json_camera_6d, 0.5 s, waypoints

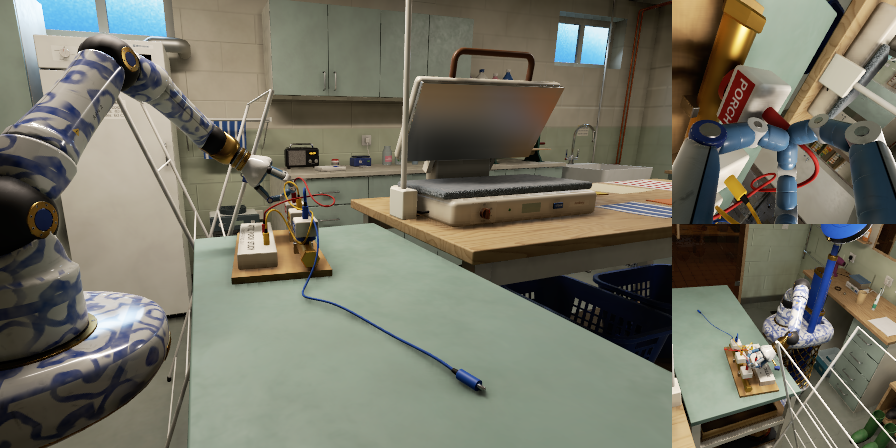R -121 -86 1075, 80 52 31, 56 -82 -7, 2, tips 0 -4 129, 9 8 135, -8 8 135. Base. Camera 298, -1 -97 -23
{"arm": {"position": [-0.121, -0.086, 1.075], "rotation": [-0.219, -0.235, 0.947, 0.564, -0.823, -0.073], "gripper": 0.002, "thumb": [0.000, -0.004, 0.129], "index": [0.009, 0.008, 0.135], "middle": [-0.008, 0.008, 0.135]}, "base": [0.000, 0.000, 0.000]}

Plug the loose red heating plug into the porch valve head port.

{"arm": {"position": [-0.119, -0.087, 1.077], "rotation": [-0.221, -0.223, 0.949, 0.572, -0.818, -0.059], "gripper": 0.000, "thumb": [0.000, -0.003, 0.128], "index": [-0.007, -0.003, 0.123], "middle": [0.007, -0.005, 0.123]}, "base": [0.000, 0.000, 0.000]}
